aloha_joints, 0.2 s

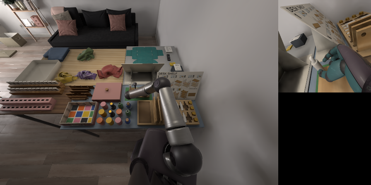R joints -31 87 38 73 69 -96 39, 547 317 81, 86 5 -50, 6 -100 0, 14, tips 15 26 124, 16 67 125, 7 43 74, -10 40 66, -21 39 60. Torso joints 797. Camera 7 183 868, 49 20 -85, 38 -92 0
[-0.539, 1.520, 0.672, 1.272, 1.203, -1.673, 0.680, 0.15, 0.015, 0.026, 0.124, 0.016, 0.067, 0.125, 0.007, 0.043, 0.074, -0.010, 0.040, 0.066, -0.021, 0.039, 0.060, 0.797]

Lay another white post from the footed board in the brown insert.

[-0.536, 1.538, 0.656, 1.232, 1.183, -1.644, 0.663, 0.24, 0.015, 0.020, 0.124, 0.016, 0.073, 0.125, 0.006, 0.043, 0.073, -0.010, 0.040, 0.065, -0.021, 0.039, 0.059, 0.797]
